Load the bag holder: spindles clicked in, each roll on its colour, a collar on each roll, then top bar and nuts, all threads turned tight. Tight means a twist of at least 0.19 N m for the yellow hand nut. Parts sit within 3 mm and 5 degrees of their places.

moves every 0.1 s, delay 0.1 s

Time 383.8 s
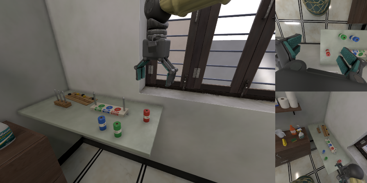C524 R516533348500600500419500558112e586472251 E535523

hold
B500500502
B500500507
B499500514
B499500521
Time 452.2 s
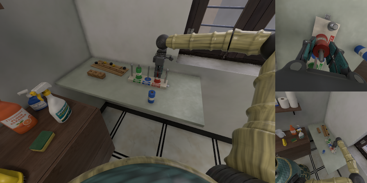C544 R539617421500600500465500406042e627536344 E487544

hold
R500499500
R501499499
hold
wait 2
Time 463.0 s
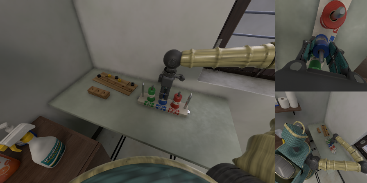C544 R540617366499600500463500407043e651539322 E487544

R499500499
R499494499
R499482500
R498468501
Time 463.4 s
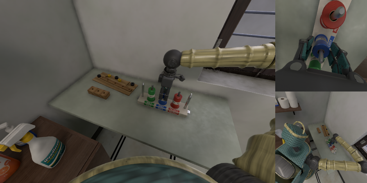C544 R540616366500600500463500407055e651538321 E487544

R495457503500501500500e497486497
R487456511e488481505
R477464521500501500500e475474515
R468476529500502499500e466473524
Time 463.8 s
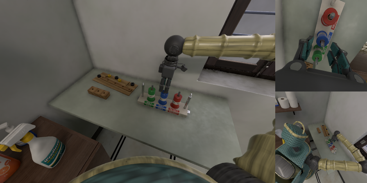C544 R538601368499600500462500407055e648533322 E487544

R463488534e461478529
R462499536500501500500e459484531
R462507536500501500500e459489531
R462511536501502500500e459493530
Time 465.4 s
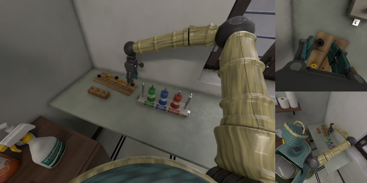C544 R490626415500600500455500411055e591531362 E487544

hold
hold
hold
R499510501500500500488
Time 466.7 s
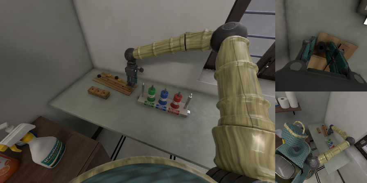C544 R490635416500600500455500411043e590536364 E487544

R499500500500500500482
hold
hold
R500499499
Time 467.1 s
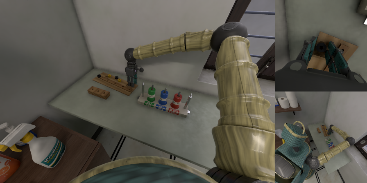C544 R490635416500600500455500411029e589536364 E487544

R500493499
R500482499
R502469496
R506458491500499500500e514483488
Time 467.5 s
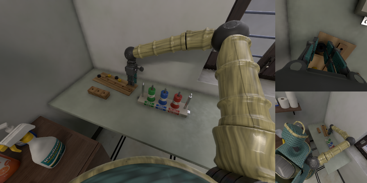C544 R490632416500600500455500411028e590534363 E487544

R512454485500498500500e521482485
R518457478e526481482
R521462473500498500500e529482479
R524467468e532486478
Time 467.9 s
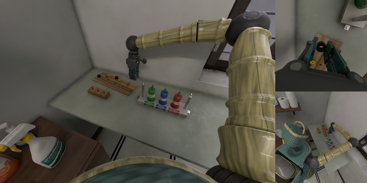C544 R495614410500600501457501410028e598526357 E487544

R526470466499498499500e534488477
R528473464e534490476
R529477462499498499500e535494474
R529479462499498500500e536497473
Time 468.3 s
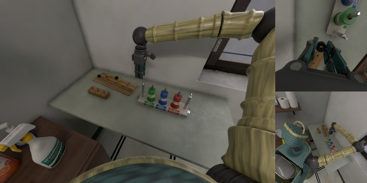C544 R505600395500600501459501409028e613520346 E487544

R530484461e536501474
R530491461499499499500e535505475
R524502468499498499500
R515512480
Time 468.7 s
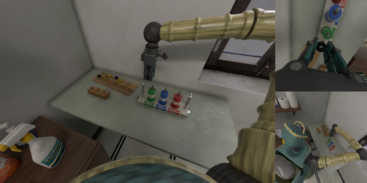C544 R518593379500600501461501408028e629520334 E487544

R506514491
R501508498
hold
hold
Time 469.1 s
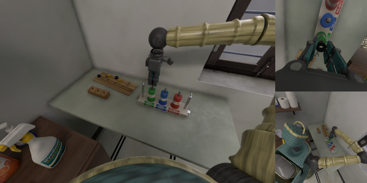C544 R522597373500600500463500407028e634523331 E487544

R499507499
R499514499
R499519500
R499519500
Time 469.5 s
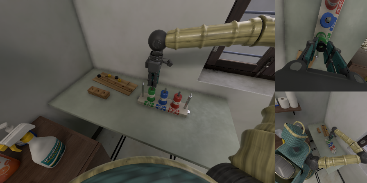C544 R522600373500600500463500407028e634523332 E487544

R500517500e501510505
R500514500e501509504
R500509500
hold
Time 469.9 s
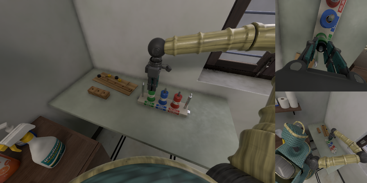C544 R522608373500600500462500407028e633527334 E487544

hold
R499501499500500500515
hold
hold
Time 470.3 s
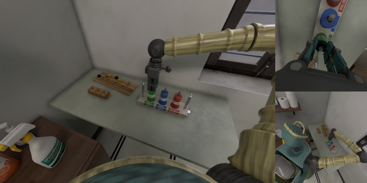C544 R522608373500600500462500407035e633527334 E487544

hold
R499493500
R499483500
R494472505500502500500
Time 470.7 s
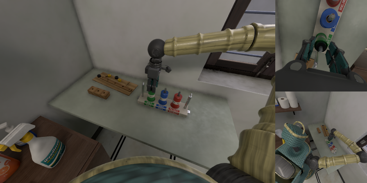C544 R522608373500600500463500407043e633526334 E487544

R486465512500503500500e487484503
R476470522500503500500e476484512
R467485530500504500500e465486520
R463498534500504500500e459490524
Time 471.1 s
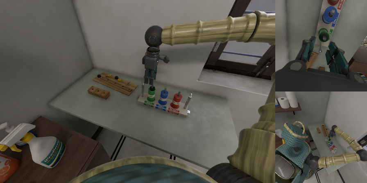C544 R517595378500600500459500409043e628520336 E487544

R463507534500503500500e458495526
R463511534500503500500e458499526
R464515534501504500500e459502525
R464518533501504500500e459505523
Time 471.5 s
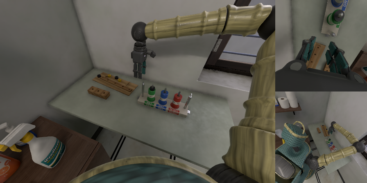C544 R499597395500600499454499411043e605518350 E487544

R465520532501504501500e460507522
R465521532501504501500e460510521
R465521533501504500500e459512520
R465522533501503500500e458514519
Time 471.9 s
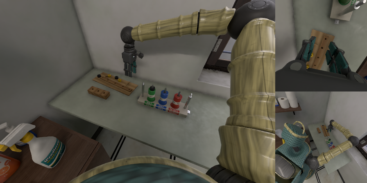C544 R486604408500600499449500414043e591520357 E487544

R465521532501503501500e459515518
R466521532501504501500e459516516
R466522532501504500500e457519515
R466523531501504500500e457522514
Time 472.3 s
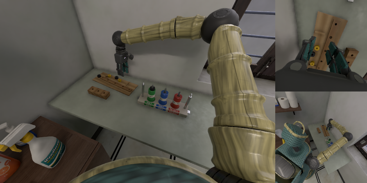C544 R471613422500600499445499417043e573527365 E487544

R467524530501503500500e458523512
R473522526501503501500
R481518519
R490511511
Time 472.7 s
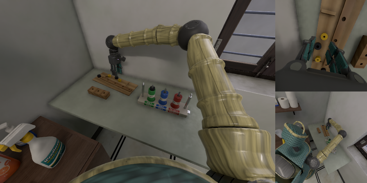C544 R457624435500600499440499420043e552538370 E487544

R496505504
R499501500501500500500
hold
hold
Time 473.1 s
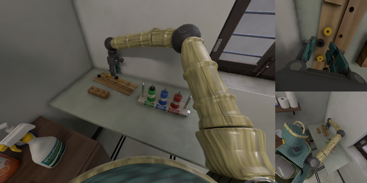C544 R455626437500600500440500420043e551539371 E487544

R500510502
R500520503
R500523502e498514504
R500518501
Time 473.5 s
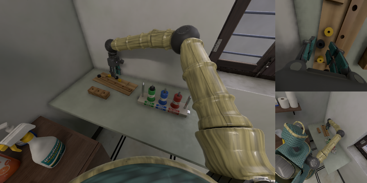C544 R455631438500600500440500420043e550542372 E487544

R500509500
hold
hold
R500500500500500500482
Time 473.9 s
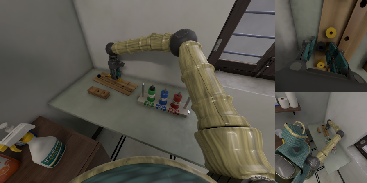C544 R455635438500600500440500420043e549544372 E487544

hold
hold
hold
R501493499
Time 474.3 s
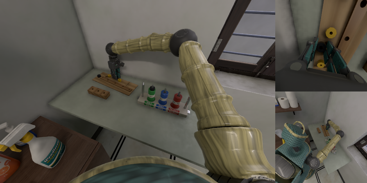C544 R455635438500600500440500420029e549544372 E487544

R502482498
R509472492501499500500
R520467482500497500500e529477493
R530468475500497500500e541477491
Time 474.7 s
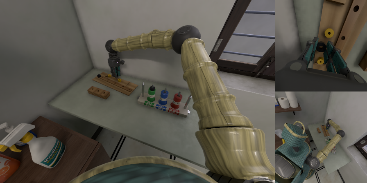C544 R457628437500600501440500420028e552539371 E487544

R536473471499497500500e544478489
R537477469499497499500e546479486
R538478468499497499500e546481485
R539480467499496499500e546483483
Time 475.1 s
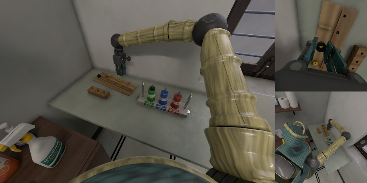C544 R471616425500600501444501417028e571529366 E487544

R539482467499496500500e546487482
R539483467499497500500e546489480
R540483467499497499500e545490479
R540483467499497499500e544493478
